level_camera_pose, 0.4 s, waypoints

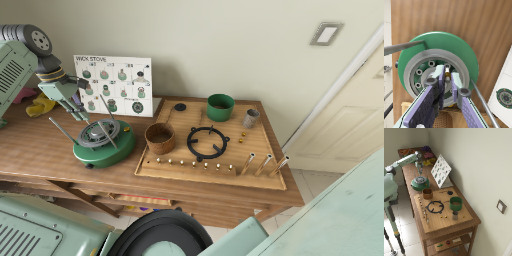R -421 338 398, 0 100 0, -7 0 100, 10. Base. Head -28 46. Camera 507, 0 72 69, 100 0 0
R395585349500600500493500600010 B500500500 E500500

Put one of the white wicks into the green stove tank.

R395586349500600500493500600006
